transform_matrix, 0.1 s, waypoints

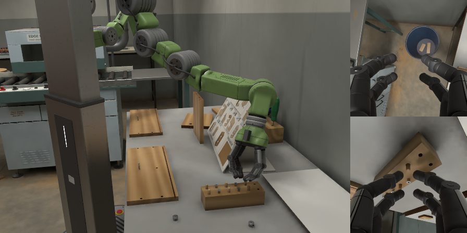R -5 -728 85, -42 -3 -91, 8 -100 0, 15, tips 18 -15 146, 18 15 147, -18 15 147, -18 -16 146. L 598 288 413, 49 9 -87, -45 -83 -34, 40, tips 18 28 147, 18 -28 147, -18 -27 147, -18 28 147. Base. Camera -761 -1150 553, 70 64 -31, 67 -74 -3
right matrix: 0.905 0.077 -0.419 -0.005 0.069 -0.997 -0.034 -0.728 -0.420 0.001 -0.907 0.085; gripper: 0.015; thumb: 0.018 -0.015 0.146; index: 0.018 0.015 0.147; middle: -0.018 0.015 0.147; ring: -0.018 -0.016 0.146
left matrix: 0.746 -0.453 0.489 0.598 -0.558 -0.826 0.086 0.288 0.364 -0.337 -0.868 0.413; gripper: 0.040; thumb: 0.018 0.028 0.147; index: 0.018 -0.028 0.147; middle: -0.018 -0.027 0.147; ring: -0.018 0.028 0.147
base: 0.000 0.000 0.000

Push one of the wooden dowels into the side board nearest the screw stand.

right matrix: 0.904 0.079 -0.420 -0.005 0.071 -0.997 -0.035 -0.728 -0.421 0.002 -0.907 0.069; thumb: 0.018 -0.015 0.147; index: 0.018 0.016 0.147; middle: -0.018 0.016 0.147; ring: -0.018 -0.016 0.147
left matrix: 0.746 -0.453 0.488 0.598 -0.557 -0.826 0.086 0.289 0.364 -0.336 -0.868 0.413
